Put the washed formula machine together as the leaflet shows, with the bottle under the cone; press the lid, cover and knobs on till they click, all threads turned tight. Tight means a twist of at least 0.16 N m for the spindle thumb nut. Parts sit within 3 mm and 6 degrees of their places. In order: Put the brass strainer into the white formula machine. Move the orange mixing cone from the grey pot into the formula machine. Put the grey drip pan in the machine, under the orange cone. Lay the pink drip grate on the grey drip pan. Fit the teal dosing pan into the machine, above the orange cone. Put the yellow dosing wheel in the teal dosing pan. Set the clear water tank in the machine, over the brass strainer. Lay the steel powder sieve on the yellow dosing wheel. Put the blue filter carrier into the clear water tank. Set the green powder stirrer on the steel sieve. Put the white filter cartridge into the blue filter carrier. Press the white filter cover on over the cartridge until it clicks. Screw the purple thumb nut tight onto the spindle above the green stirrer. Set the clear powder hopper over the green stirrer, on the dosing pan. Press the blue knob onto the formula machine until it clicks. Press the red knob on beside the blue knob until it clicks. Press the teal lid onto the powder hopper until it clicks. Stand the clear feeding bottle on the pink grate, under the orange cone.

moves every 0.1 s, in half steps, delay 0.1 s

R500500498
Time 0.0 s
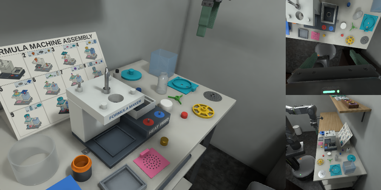C533 R548532391500600500546500589110e593469310

R504506487500502502500
R507516469503506504500
R514526445505510507500
R519538426506514511500
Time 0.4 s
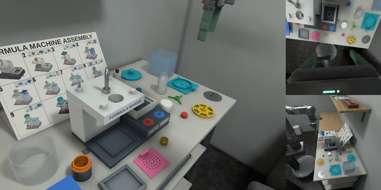C533 R549535386498600501549500587110e595469307

R522544416508516513500
R521546412508516513500
R522544416508516511500
R523542422507516509500
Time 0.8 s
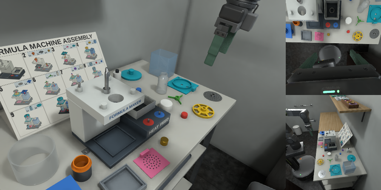C533 R554545368489599508559500581110e609469291

R518536435505514509500
R511526452503510508500
R506516471503506504500
R502508488
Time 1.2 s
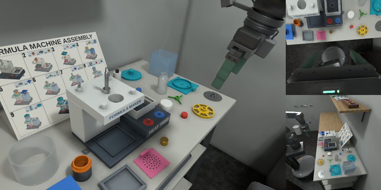C533 R557552355485598514566500575110e624471281

hold
hold
hold
hold
B501496500
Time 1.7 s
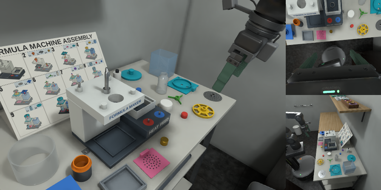C533 R557553355484598514566500575110e626472280

B505485500
B509470500
B513457500
B515449500
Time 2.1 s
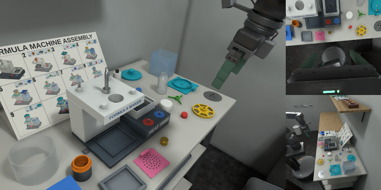C533 R558552360485598514566500575110e627472286

B516446500
B516447500
B514453500
B511464500
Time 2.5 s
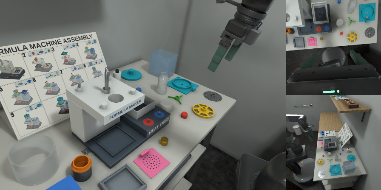C533 R563553385485598514566500575110e631472310

B507478499
B503491499
hold
hold
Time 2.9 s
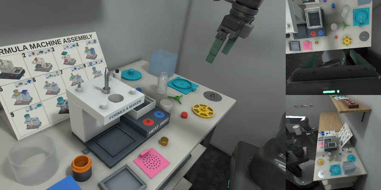C533 R565553397485598514566500575110e633472321

hold
hold
hold
hold
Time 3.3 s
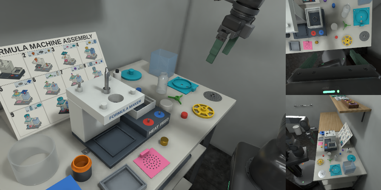C533 R565553396485598514566500575110e633472321

R489518492500500498460
R477538483497500496460
R464560477495500495460
R457574470495500495500
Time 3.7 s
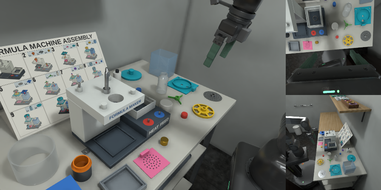C533 R563557394486598513566499575110e632471323

R453582467493500495460
R452582465493502495470
R450582465493502495500
R450582465495500495500
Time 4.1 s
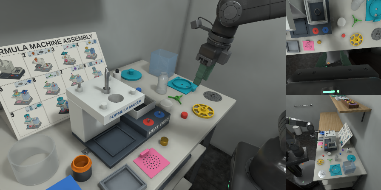C533 R553574388491599509567500574041e621469334

R452582465495500495500
R452582465493500495500
R452582465493500495500
R453582467493500495500
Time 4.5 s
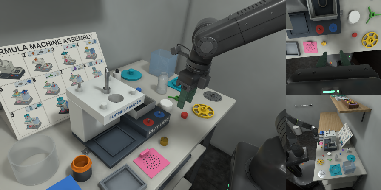C533 R542592380496600505567499574041e600469342

R457580470493500495500
R466576475495500495500
R479562483
R491544491
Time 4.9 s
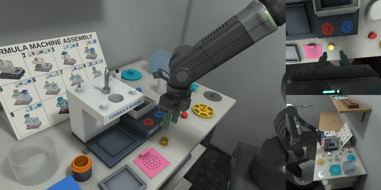C533 R533610374500600501567499574041e576474346

R500524498
hold
hold
hold
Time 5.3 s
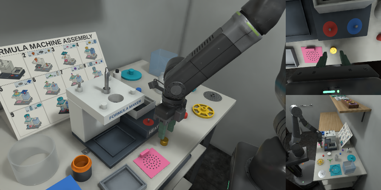C533 R531616372500600500567499574041e569477347

hold
hold
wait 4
R504518499
R504536497498502500500
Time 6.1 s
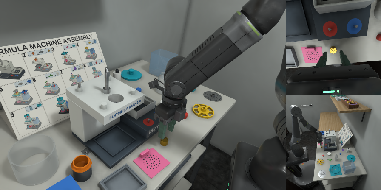C533 R531616373500600500567500574041e569477347

R502540498
R502532500500500500474
R502518500
R502506500
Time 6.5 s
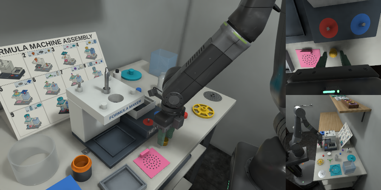C533 R532624372500600500568500574041e562481349

hold
R502500500
hold
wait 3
R502476502
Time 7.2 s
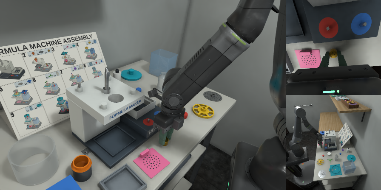C533 R532625372500600500568500574026e561481349

R503452506
R506430525
R507420547
R506422570
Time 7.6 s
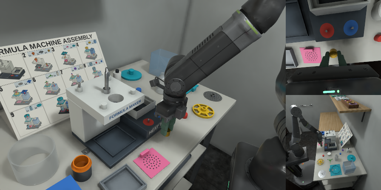C533 R532613376500600500568500574026e570477349

R504434582
R493452590
R473468593502498500500
R445482579
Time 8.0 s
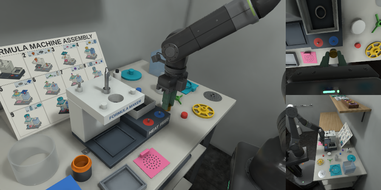C533 R532600394500600499567500574026e580474353

R422490560
R407494538500498500500
R402500523
R417518514
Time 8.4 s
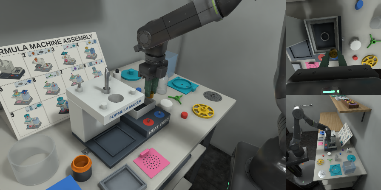C533 R514598407501600499566500575026e569479360

R441534509
R468540505
R488540502
R500526500
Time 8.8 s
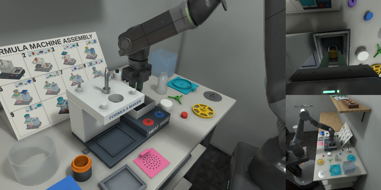C533 R503606409501600499566500575026e558486364

R502510498
hold
hold
hold
R500508500500500498500
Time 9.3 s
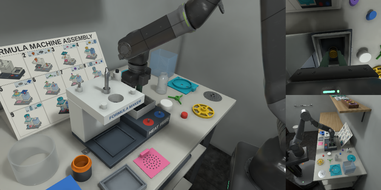C533 R503608408500600499566500575026e556487365

R502516498
R502518498
R502514498
hold
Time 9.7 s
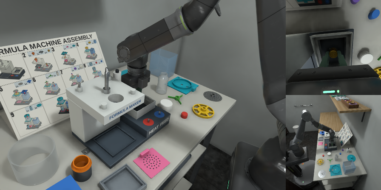C533 R503612408501600499566500575026e554489366

hold
R502500500500500500514
hold
hold
hold
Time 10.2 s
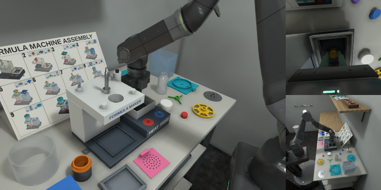C533 R503612408501600499566500575030e553489366

hold
hold
R502472498
R502444498
R502416500
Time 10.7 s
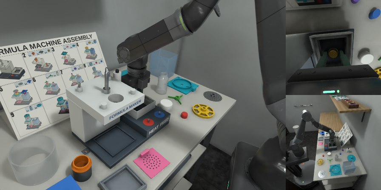C533 R503610408502600499566500575040e554488365

R500398500
R499388496
R496390488500500500519
R487398470500506502500
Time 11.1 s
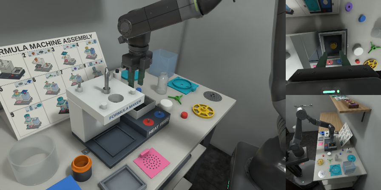C533 R503590408501600499566500575040e564482361

R478408451503514504500
R472412437505518503500
R472416433505518503500
R472418431505518503500
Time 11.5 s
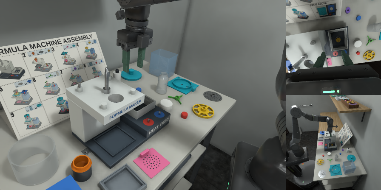C533 R498569399499600501572500569059e572476353

R469422430505518503500
R466448420503518506500
R462480409503516506500
R459512405505516503500
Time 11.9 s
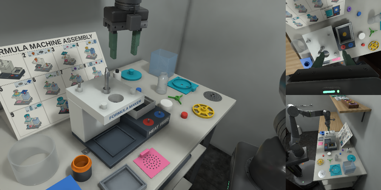C533 R491553383497600505581500558059e576474346

R458536407505518503500
R460550411505518503500
R463554415505518503500
R465556414505518503500
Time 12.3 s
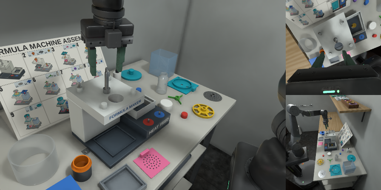C533 R481559362495599510588500547059e571476339

R465556414505518503500
R465560418505516503500
R469568428505516503500
R480584448503510504500
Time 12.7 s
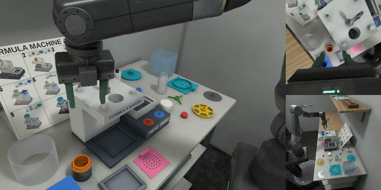C533 R473572344495599515594499535059e561481331

R490598473502504502500
R499604490
R502600500
R503578504
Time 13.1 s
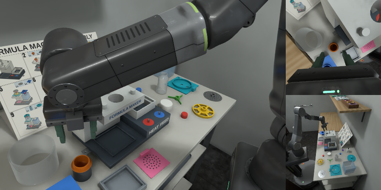C533 R469593336495598517595499530059e551487326

R503554504
R503526504
R502508502
R502500502
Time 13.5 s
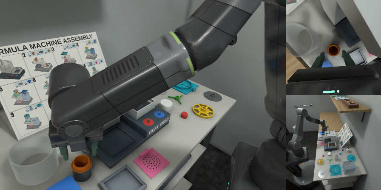C533 R469606337495598517595500530059e545492325

hold
hold
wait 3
R504496501
hold
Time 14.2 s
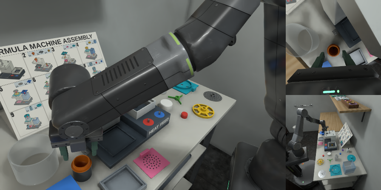C533 R469607337495598517595500530059e545492325

hold
hold
R503516504
R503534506
R501538506498500500500
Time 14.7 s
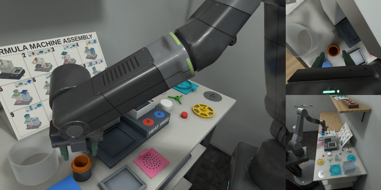C533 R469608337495598517595500530059e544492325

R501530504498500500479
R502516502
hold
R502498500
